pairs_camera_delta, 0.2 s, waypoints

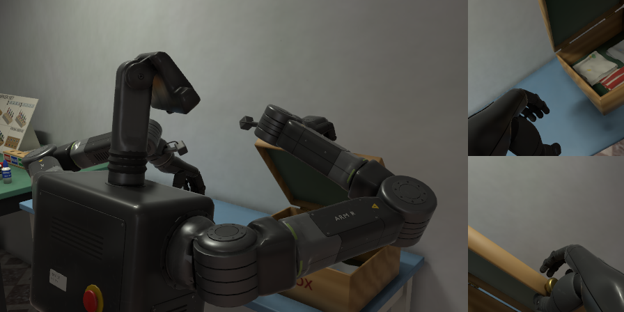R 202 -10 1191, 38 67 64, 51 -73 45, 35, tips 15 22 124, 24 72 125, 6 72 125, -10 40 66, -22 39 59. L -117 125 1295, 9 98 18, -64 20 -74, 52, tips 15 -13 124, 21 -80 126, 4 -81 126, -13 -81 122, -27 -82 109. Base. Camera 615, -1 -97 -25

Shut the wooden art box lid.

R: position x=-7 y=+10 z=-6 rotation rx=+1.1 ry=+0.2 rz=-0.9 grip=-1 thumb thumb_x=+1 thumb_y=+0 thumb_z=+0 index index_x=+0 index_y=+0 index_z=+0 middle middle_x=+0 middle_y=+1 middle_z=+0 ring ring_x=+0 ring_y=+0 ring_z=+0 little little_x=+0 little_y=+0 little_z=+0 | L: position x=+0 y=+0 z=+0 grip=+1 thumb thumb_x=+0 thumb_y=+0 thumb_z=+0 index index_x=+0 index_y=+0 index_z=+0 middle middle_x=+0 middle_y=+0 middle_z=+0 ring ring_x=+0 ring_y=+0 ring_z=+0 little little_x=+0 little_y=+0 little_z=+0 | base forward=+0 left=+0 turn_left=+0.0
